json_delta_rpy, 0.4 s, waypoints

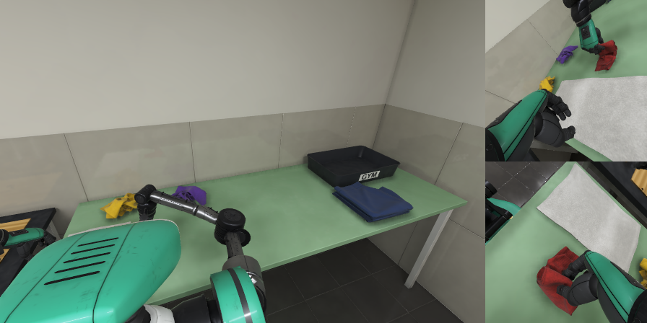R 552 -28 76, -3 -52 -85, 4 85 -52, 5, tips 17 33 125, 21 54 126, 6 53 126, -13 48 122, -27 49 109. L 537 326 149, 6 -6 -100, -71 70 -8, 19, tips 15 -30 124, 21 -64 125, 4 -64 126, -13 -64 121, -28 -66 109. Base. Camera -192 -113 774, 84 -31 -45, -34 -94 1

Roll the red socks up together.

{"right": {"position": {"x": 0.8, "y": 22.3, "z": -15.4}, "rotation": {"roll": -12.4, "pitch": 0.3, "yaw": 3.2}, "grip": 0.00, "thumb": {"thumb_x": 3.0, "thumb_y": 39.8, "thumb_z": -19.4}, "index": {"index_x": -2.4, "index_y": -23.4, "index_z": -11.5}, "middle": {"middle_x": -0.9, "middle_y": -12.8, "middle_z": -6.6}, "ring": {"ring_x": -0.4, "ring_y": -1.2, "ring_z": -1.0}, "little": {"little_x": 0.4, "little_y": 0.8, "little_z": 0.0}}, "left": {"position": {"x": 0.0, "y": 0.0, "z": -0.1}, "thumb": {"thumb_x": -0.2, "thumb_y": 0.4, "thumb_z": 0.0}, "index": {"index_x": 0.0, "index_y": 0.1, "index_z": 0.0}, "middle": {"middle_x": 0.0, "middle_y": 0.1, "middle_z": 0.0}}, "base": {"forward": -0.1, "left": 0.2, "turn_left": 0.0}}
